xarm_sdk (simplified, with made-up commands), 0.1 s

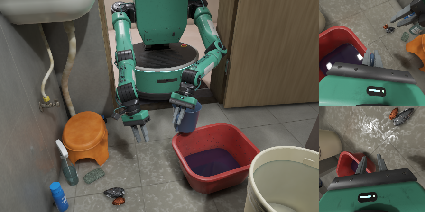R 887 -234 254, 38 20 -90, -54 -74 -40, 32. L 827 -73 277, 50 -42 -76, -64 -77 1, 11. Camera 1670 -293 950, -82 14 -56, 18 98 -2
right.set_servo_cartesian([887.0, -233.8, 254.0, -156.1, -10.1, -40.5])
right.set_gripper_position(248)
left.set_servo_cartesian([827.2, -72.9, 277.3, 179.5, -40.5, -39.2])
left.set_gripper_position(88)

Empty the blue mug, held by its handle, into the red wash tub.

right.set_servo_cartesian([887.1, -233.8, 253.9, -156.1, -10.0, -40.5])
left.set_servo_cartesian([789.2, -111.5, 267.6, 179.3, -36.0, -45.6])
left.set_gripper_position(1)
